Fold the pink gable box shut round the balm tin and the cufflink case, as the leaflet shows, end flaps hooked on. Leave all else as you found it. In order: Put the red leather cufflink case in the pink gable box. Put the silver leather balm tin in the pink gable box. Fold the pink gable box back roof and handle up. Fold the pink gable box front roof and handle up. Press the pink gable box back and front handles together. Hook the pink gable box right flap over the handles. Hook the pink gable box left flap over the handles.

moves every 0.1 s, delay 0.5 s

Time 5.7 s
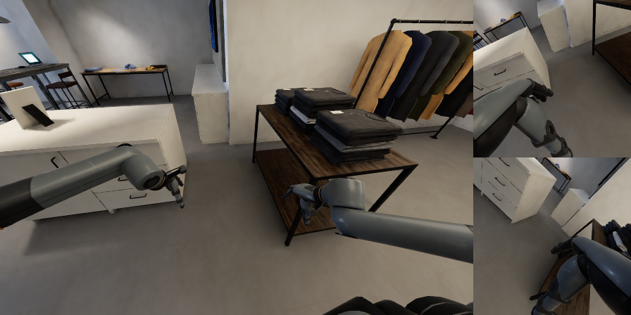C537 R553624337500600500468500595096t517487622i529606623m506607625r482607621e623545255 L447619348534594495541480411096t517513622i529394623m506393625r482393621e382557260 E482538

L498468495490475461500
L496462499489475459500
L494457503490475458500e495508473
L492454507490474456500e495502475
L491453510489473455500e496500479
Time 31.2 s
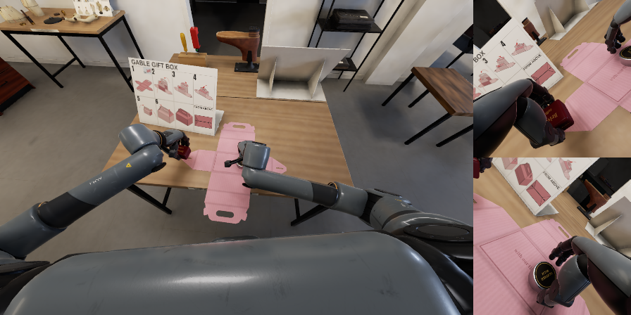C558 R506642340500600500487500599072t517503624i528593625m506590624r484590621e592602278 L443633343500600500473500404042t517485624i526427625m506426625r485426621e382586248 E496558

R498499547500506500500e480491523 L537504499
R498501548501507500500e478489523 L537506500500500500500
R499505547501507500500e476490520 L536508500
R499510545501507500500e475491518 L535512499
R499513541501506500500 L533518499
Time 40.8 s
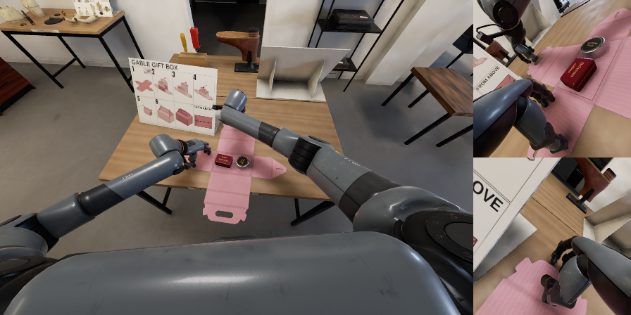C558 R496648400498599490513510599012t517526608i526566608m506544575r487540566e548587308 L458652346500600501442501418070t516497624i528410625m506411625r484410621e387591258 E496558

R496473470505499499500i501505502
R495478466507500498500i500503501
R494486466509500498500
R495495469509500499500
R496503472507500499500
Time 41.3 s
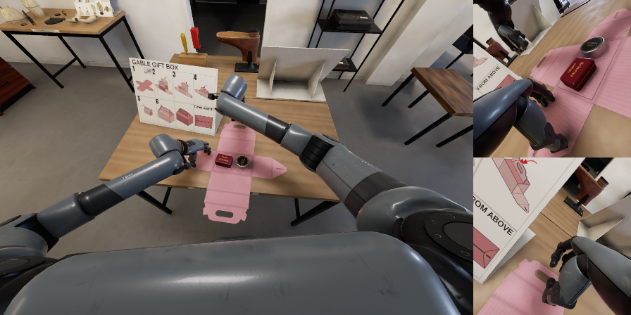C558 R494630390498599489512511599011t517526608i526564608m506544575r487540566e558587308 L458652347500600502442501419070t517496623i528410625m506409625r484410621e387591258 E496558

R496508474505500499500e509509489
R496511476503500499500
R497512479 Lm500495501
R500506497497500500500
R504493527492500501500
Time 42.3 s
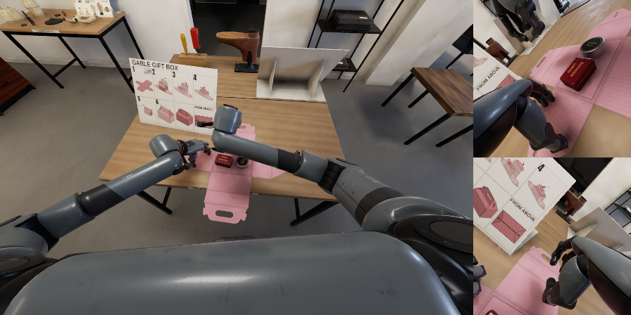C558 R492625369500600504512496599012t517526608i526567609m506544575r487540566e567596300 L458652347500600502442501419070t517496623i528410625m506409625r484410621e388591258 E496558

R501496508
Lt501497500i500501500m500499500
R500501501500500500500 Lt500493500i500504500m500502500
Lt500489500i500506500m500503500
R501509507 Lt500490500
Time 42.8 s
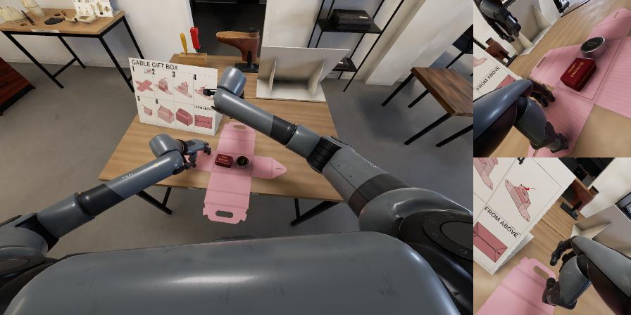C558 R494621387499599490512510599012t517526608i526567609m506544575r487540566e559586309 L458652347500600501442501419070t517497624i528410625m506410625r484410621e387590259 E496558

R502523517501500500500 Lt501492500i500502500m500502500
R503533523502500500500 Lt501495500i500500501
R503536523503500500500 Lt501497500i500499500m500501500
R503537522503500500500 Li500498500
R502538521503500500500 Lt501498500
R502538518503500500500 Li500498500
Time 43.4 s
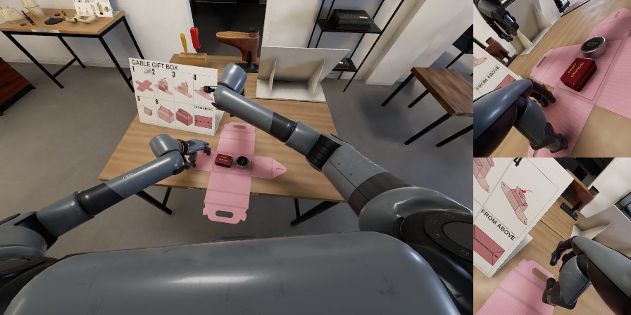C558 R494623389499599490512510599012t517526608i526567609m506544575r487540566e558586309 L458652347500600501442501418067t516496624i527414625m506410624r484410621e387590259 E496558

R502540515503500500500 Lt501499500m500499500
R501535510
R500525504502500500500 Li500497500
R500515501 Lt501499501
R501507501
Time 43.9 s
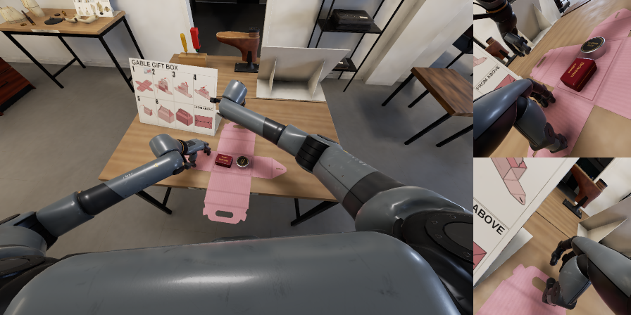C558 R496643401499600494512506599012t517526608i526567609m506544575r487540566e549587309 L459652347500600501442501418067t516496623i527414625m506411624r484410621e387590259 E496558

R500503501
Lt501500500
hold
R499502500
R500504500
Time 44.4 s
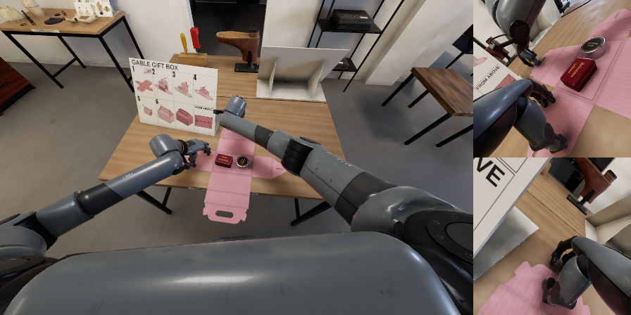C558 R496657404499600497512503599012t517526608i526567609m506544575r487540566e542587307 L459652347500600501442501418067t516496623i527413625m506411624r484410621e387590259 E496558

R500504500
hold
hold
R499504497i500500501
R499503494
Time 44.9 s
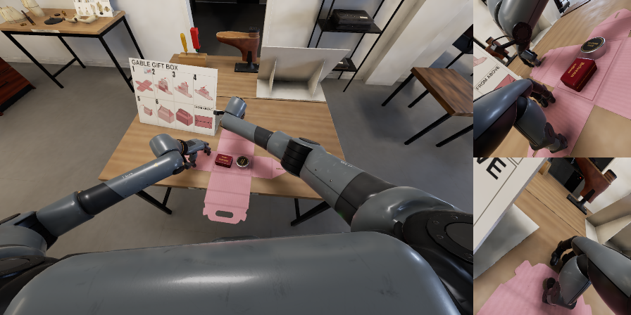C558 R496657404499600497512503599012t517526608i526566608m506544575r487540566e542587307 L459652347500600501442501418067t516496623i527413625m506411624r484410621e387590259 E496558

R499503492
R500503493
R500499496
R500495497i500498500e507500503
R500496499i500496499e505498503
Ri500495498e502499501
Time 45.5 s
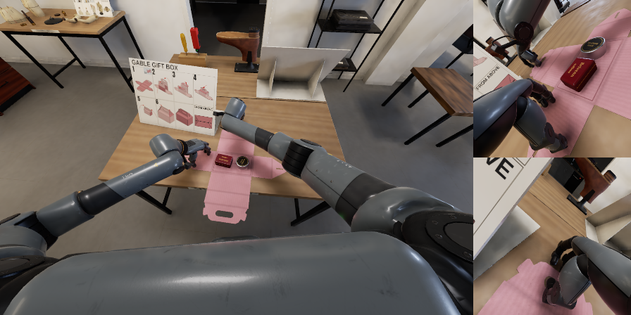C558 R496657402499600497512503599013t517526608i526567609m506544575r487540566e545589306 L459652347500600501442501418067t516496623i527413625m506411624r484410621e387590259 E496558

Ri499494498
R499501500
R499500500i499493498
R499498499497500500500i499493497
R499494498496500500500i499493497
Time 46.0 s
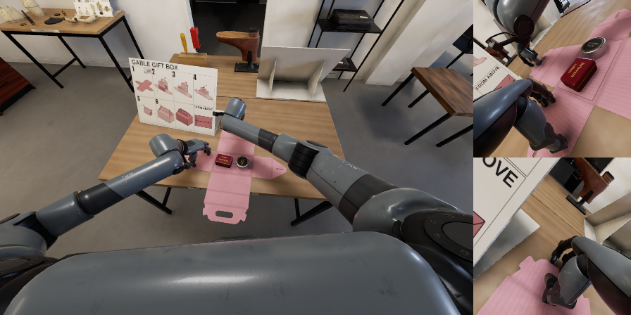C558 R496655400499600497512503599014t517526608i526570610m506544575r487540566e547589306 L459652347500600501442501418067t516496623i527414625m506411624r484410621e387590259 E496558

R498490497495499500500i499492497
R497487496495499501500
R497482495495500501500i499492497
R497476492495500500500
R496470487
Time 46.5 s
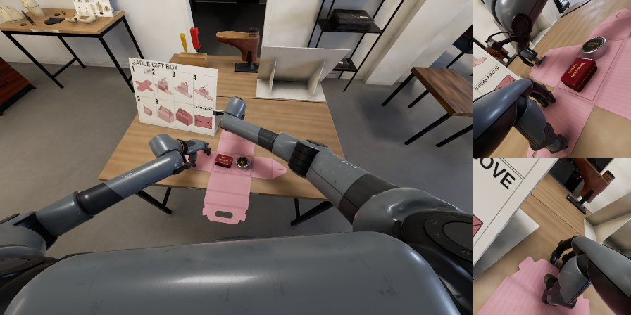C558 R496654400499600495513505599013t517526608i526569610m506544575r487540566e547588307 L459652346500600501442501419067t516496623i527414625m506411624r484410621e387590259 E496558

R496466482i500496498
R496467477501500500500i500498499e522504497
R495470472503500500500i500499500e523506495
R495476467506500499500i500501501
R495482465509500498500i500502501
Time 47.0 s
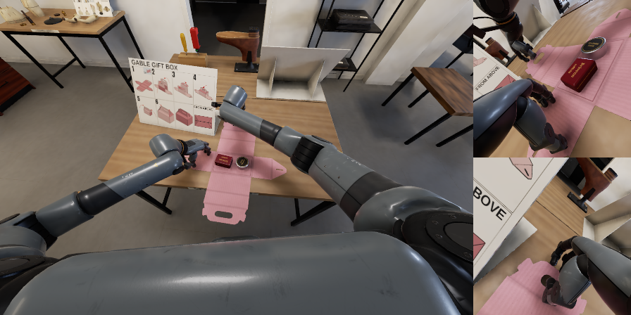C558 R495643397499599487512513598011t517526608i525564608m506544575r487540566e551587308 L459652346500600501442501419067t516496623i527414625m506411624r484410621e387590259 E496558

R495491467509499498500i500502501
R495499470508499499500i500502500
R496505473506500499500
R496510475504500499500i500501500
R497512477502500499500
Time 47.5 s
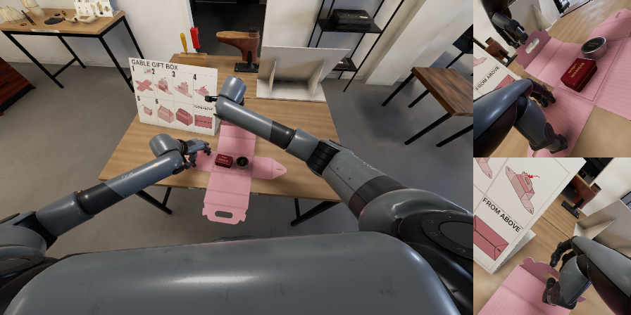C558 R493626382499600496513504599010t517526608i525563608m506544575r487540566e563592304 L459652347500600501442501419067t516496623i527414625m506410624r484410621e387590259 E496558

R498510485e504504494
R501499512495500500500i500500501e497492508
R505487540490500501500e488482520
R506488549489500502500e483479523
R505494546490500502500e483479520
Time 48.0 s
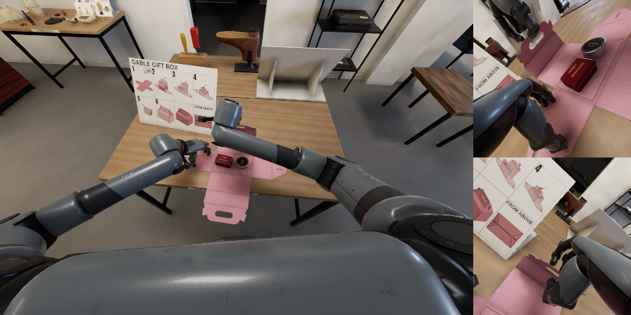C558 R491627367501600509512491599012t517526608i526566608m506544575r487540566e568599297 L459652347500600501442501419067t516496623i527414625m506410624r484410621e387590259 E496558

R504493535493500501500
R503490524495500501500
R502493512
R501498505
hold
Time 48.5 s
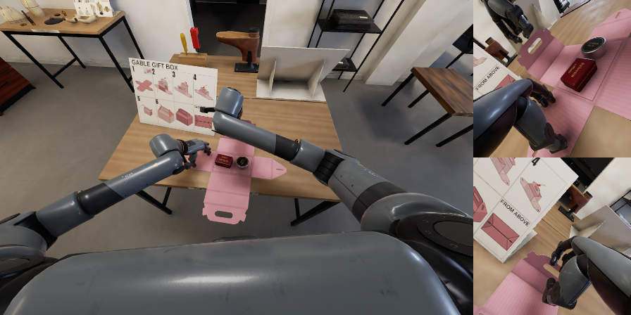C558 R493625379500600496512504599012t517526608i526566609m506544575r487540566e562590305 L459652346500600501442501419067t516496623i527414625m506410624r484410621e387590259 E496558

hold
hold
hold
hold
hold
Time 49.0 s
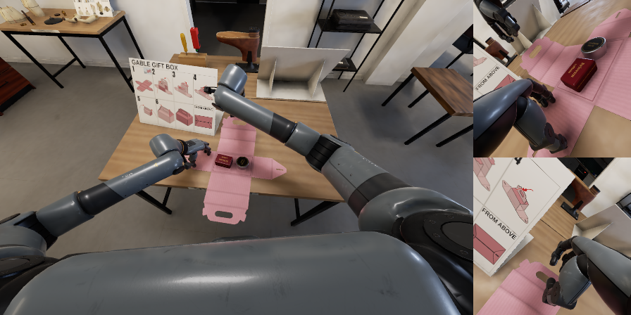C558 R494622387499599490512510599012t517526608i526566609m506544575r487540566e559586309 L459652347500600501442501418067t516496623i527414625m506410624r484410621e387590259 E496558

R500502502
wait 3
Rt500499501i500502502
Rt500493508i501509510m500501511r500499505
Rt499481515i502524515m500510531r500503526
Rt500468513i503531511m500538545r498529550
Rt500470505i502525503m500559534r496556547
Rm500551515r496555525
Rt500492498i501506498r497537504
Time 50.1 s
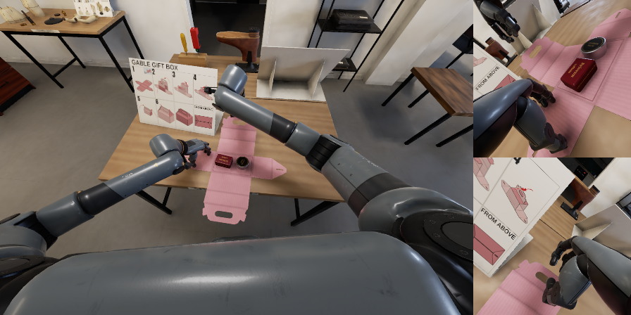C558 R494622388499599490512510599014t517525608i526568611m506544576r487540567e559586308 L459652347500600501442501418067t516496623i527414625m506410624r484410621e387590259 E496558

Ri500503499r498518498
Rr499509498
Ri500501500
R500501501
hold
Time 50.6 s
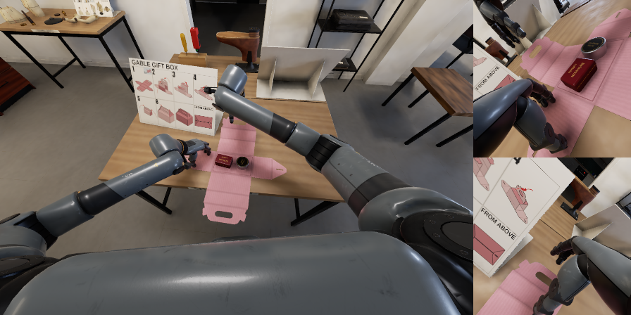C558 R494622388499599490512510599096t517489622i529603624m506602625r483594623e559586308 L459652347500600501442501418067t516496623i527414625m506410624r484410621e387590259 E496558

hold
hold
hold
hold
hold
hold
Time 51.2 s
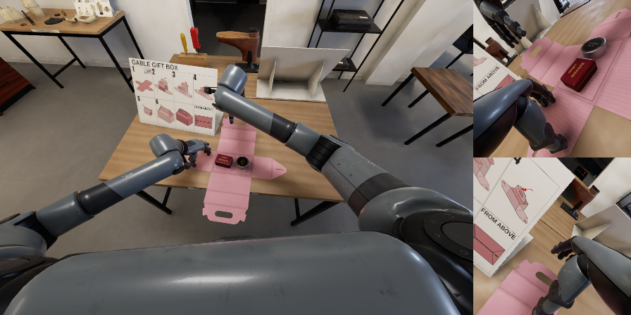C558 R494622387499599490512510599096t517487622i529606623m506607625r482607621e559586308 L459652347500600501442501418067t516496623i527414625m506410624r484410621e387590259 E496558

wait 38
R510513502500501500500t500510502i499493501m500497500r500497500
R521525503501501499500t500515502i499487501m500492500r501491500
R525529501501501499500t500517501i499485501m500488500r501488500
R522527497501501500500t500513500i499487500m500488500r501488500
R512522494t500512500i499488500m500488500r501488500
R502517491t500508500i499488500m500488500r501488500
R498510486t500507500i500495500m500488500r501488500
R496503481t500501500i500499500m500498500r500495500
R496500479t501510500i500496500m500500499r500495500e509505493
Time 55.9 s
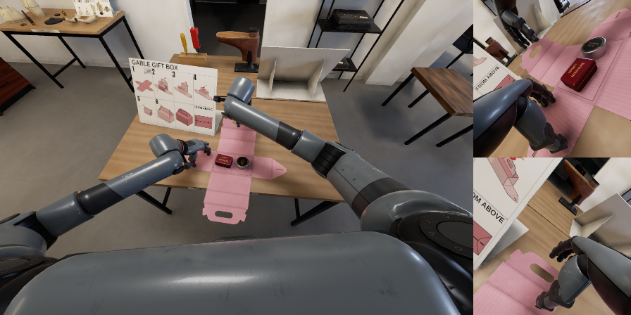C558 R504633387499600491514509599069t517506623i527589625m506594625r483594621e566591304 L459652347500600501442501418067t516496623i527414625m506410624r484410621e387590259 E496558

R496499479t502522496i499488498m500497499
R496499479t503533492i499482497m500492499
R497500480t499492501i500502501m500496501
R498501488i501509502
R499501497i501512502
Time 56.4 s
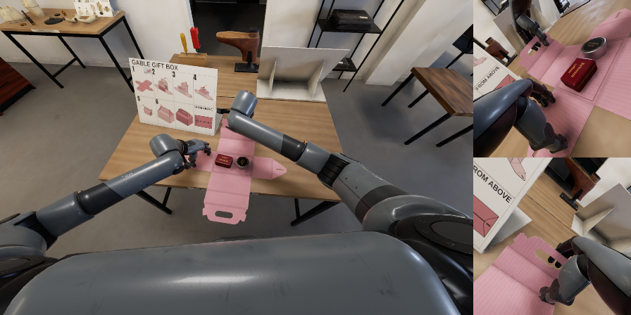C558 R503637378499600492514508599049t517516624i527579625m506583624r484580621e570596299 L459652347500600501442501418067t516496623i527413625m506410624r484410621e387590259 E496558

Ri501506500
Ri500502500
Rt500505500i500496500r500497500
R500502503t500507500r500495500
R500503505500499500500i499494500
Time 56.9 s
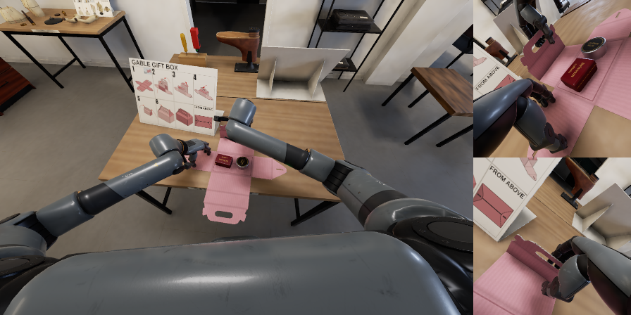C558 R502636370499600492514508599043t517518624i526578625m506578625r485578621e572598296 L459652347500600501442501418067t516496623i527414625m506410624r484410621e387590259 E496558

R500503506t500505500i499493500r500501500
R501503506500499500500t500504500i499493500
R501503506t500504500i500499500
R501503506499499500500t500505500i500501499
R500503506
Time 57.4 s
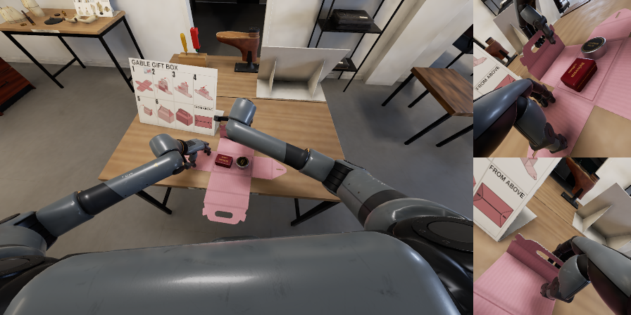C558 R502636371499600492513508599038t517522624i526576625m506578625r485574621e572598296 L459652347500600501442501418067t516496623i527413625m506410624r484410621e387590259 E496558

R500503506500499500500t500504500
R501503506t500504500
R501503506500499500500t500505500
R501503506t500504500
R501503506500499500500t500504500
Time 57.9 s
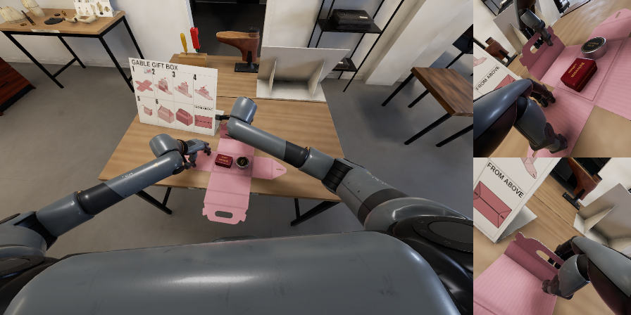C558 R503638374499600491512509599030t517529624i526573625m506578625r485576621e571597297 L459652347500600501442501418067t516496623i527414625m506410624r484410621e387590259 E496558

R501503506500499500500t500504500
R500503505500499500500t500504500
R500502503t500505500
Rt500505500
Rt500502499i500499500m500499500
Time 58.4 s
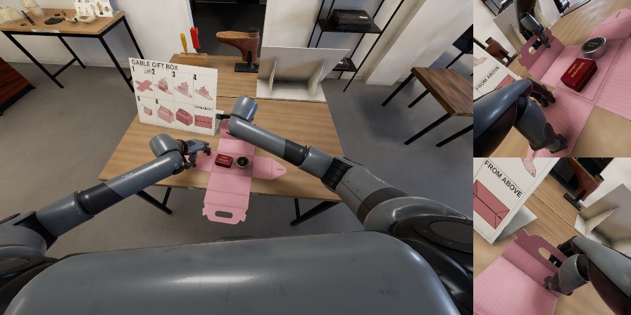C558 R503639376499600491510509599024t517535624i526573625m506578625r485576621e571597298 L459652347500600501442501418067t516496623i527413625m506410624r484410621e387590259 E496558

Rt501510495i499493499m500496499r500498500
Rt503520490i499487497m500493498r500497500
Rt504525487i499484496m500491498r500495499
Rt503517491r500495499
Rt502513493i499487496m500496499
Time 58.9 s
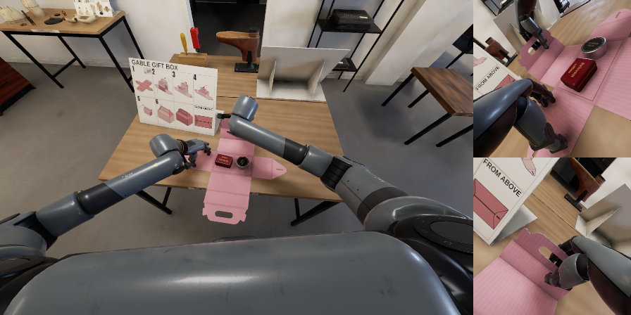C558 R503639377499600491509509599018t517541624i526573625m506578625r485576621e571596298 L459652347500600501442501418067t516496623i527413625m506410624r484410621e387590259 E496558

Rt502513493i499485496m500497499r500497500
Rr500497500
hold
Rt502514492i499484495m500497499r500497500
hold
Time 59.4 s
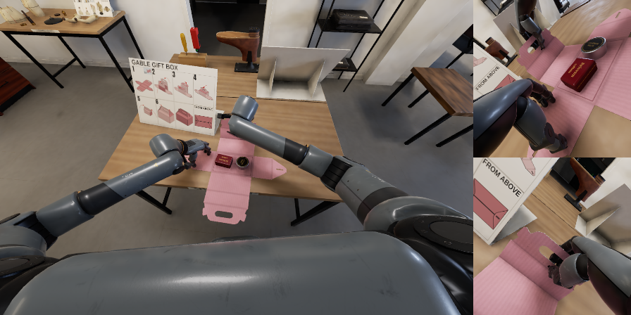C558 R504639377499600492509508599000t518555618i525567623m506568623r485570620e571596298 L459652347500600501442501418067t516496623i527413625m506410624r484410621e387590259 E496558

Rr500497500
Rt503514492
hold
hold
Ri499484495r500497499
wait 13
R498487489501500500500t503514493r500497499
R496473477503500500500
R495470471504500499500e512501494
R494473469504500499500e511501494
R494480465504499499500t503515492i499483494m500496499
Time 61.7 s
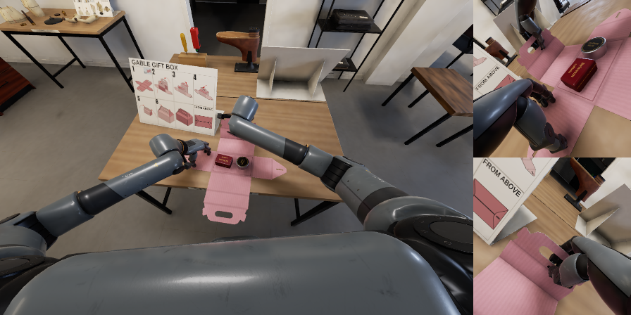C558 R504639377499600492509508599000t518555618i525566624m506568622r486567620e571596298 L459652347500600501442501418067t516496623i527413625m506410624r484410621e387590259 E496558

R493487462505499499500
R493494460504500499500
R493501459503500499500
R493507459502500500500e505509486
R493513460501499500500
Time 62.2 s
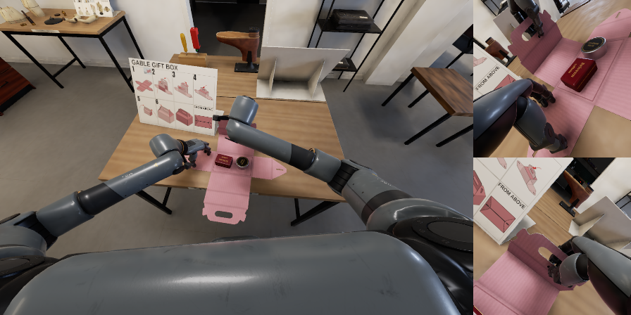C558 R502626364500600499509501600000t518554619i525567624m506567622r486566620e577598294 L459652347500600501442501418067t516496623i527414625m506410624r484410621e387590259 E496558

R494520463t503517490
R494524467
R496516481
R498507495
R499503501
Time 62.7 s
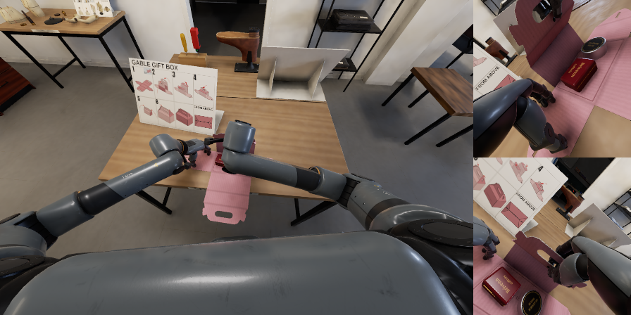C558 R499624341500600508509492599000t518553620i525567624m506567623r486566620e580603286 L459652347500600501442501418067t516496623i527414625m506410624r484410621e387590259 E496558

hold
hold
R501490515497500500500t502513493i499487496m500498500r500499500
R503480529495500500500t501505498i500495499m500499500e495491517
R504480536495500500500t500499500i500501500m500501500r500501500e495489520
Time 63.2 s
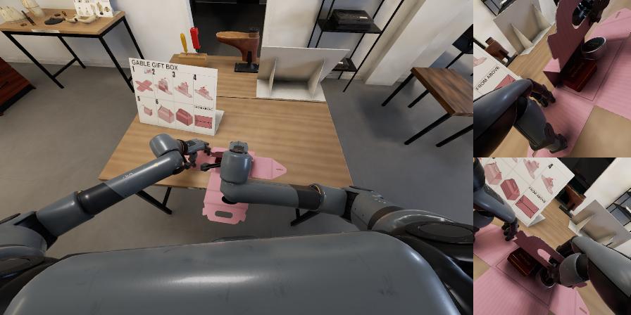C558 R497631330501600508509492599000t518554619i525566624m506567623r486566620e580606281 L459652347500600501442501418067t516496623i527413625m506410624r484410621e387590259 E496558

R504484536495500500500t500499500i500501500m500501500r500501500e495490518
R504488535495500501500t500498500i500502500m500502500r500502500e494491516
R504491534496500501500t500498500i500502500m500503500r500503500e495491514
R504491528497500500500t500491501i501506500m500506500r499506500
R503488521498500500500t499476503i501512501m500512501r499511500
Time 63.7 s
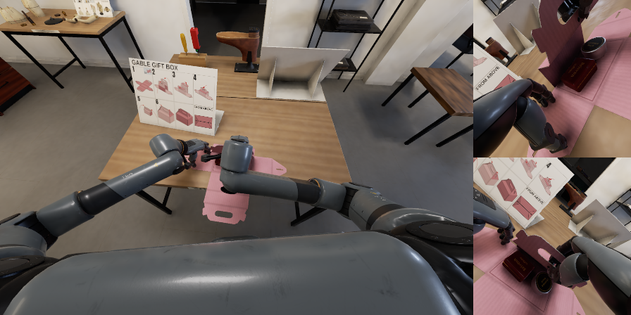C558 R498626337501600503509497600000t518553620i525567624m506567623r486566620e579604287 L459652347500600501442501418067t516496623i527413625m506410624r484410621e387590259 E496558

R502480516t499469503i501516500m500517501r499514501
R502471513t499474502i501511500m500512501r499512501 L498506499
R501464510t500484501i500504500m500505501 L498496499
R500462506i500499500m500499500r500501500 L498486499
R500474503t500497500i500497500m500497500r500498500 L500486500t500501500
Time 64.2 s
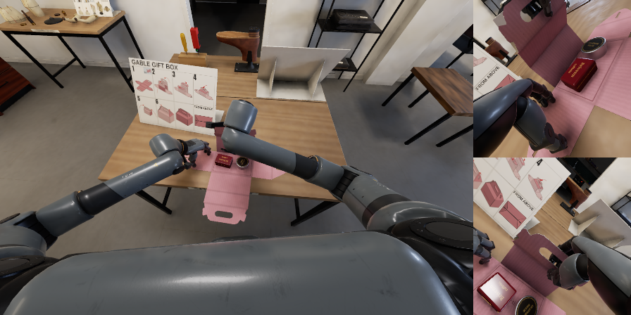C558 R500619354500600495509505600011t518546621i526573624m506573623r485572620e575599294 L459652347500600501442501418067t516496623i527413625m506410624r484410621e387590259 E496558

Ri500496500m500496500r500496500 L501494499i500499500
Ri500496500m500496500r500496500
Rm500496500
B499500500
Ri500499500 B490500500
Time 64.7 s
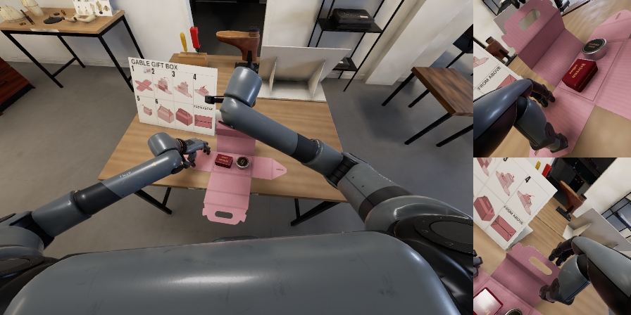C558 R501602359500600495509505600054t517515624i527585625m506586624r484585621e572593300 L458648346500600500442500418068t517496623i527411625m506410624r484410621e386588258 E496558

B476500500
B462500499
B454500499
R500497495 B456500499
B465500499
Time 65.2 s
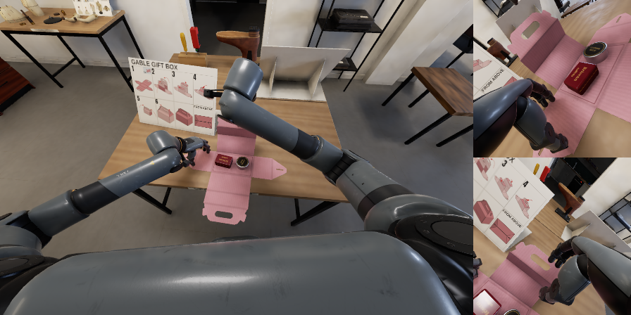C558 R501601359500600495509505600050t517514624i527581625m506580625r484580621e572593299 L458648345500600500443500418069t517496623i527410625m506410624r484410621e386588256 E496558

B479500499
hold
hold
R500501503499500500500
hold
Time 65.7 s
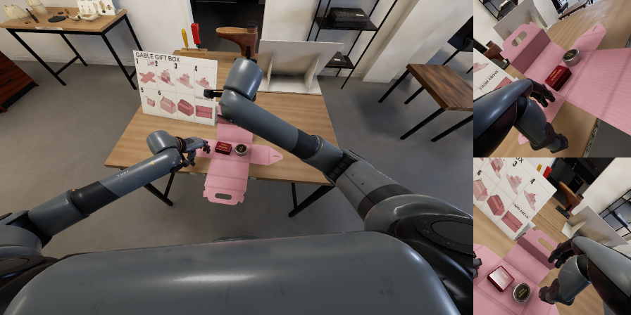C557 R501600359500600496508504600049t517514624i527580625m506580625r484580621e572593301 L458647346500600501443501418069t517496623i527410625m506410624r484410621e386588258 E496558

hold
hold
R500501500 L500500501
hold
hold
